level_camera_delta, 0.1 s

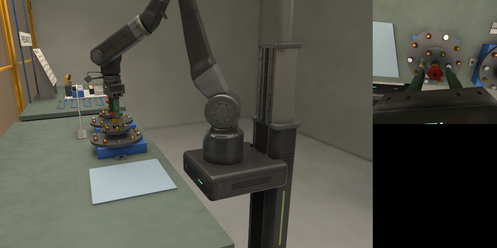R -290 262 1102, 0 100 0, -50 0 87, 51. Base. Camera 417, -1 27 96, 100 2 0

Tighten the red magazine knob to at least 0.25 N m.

R500499500500501500504 B500500500
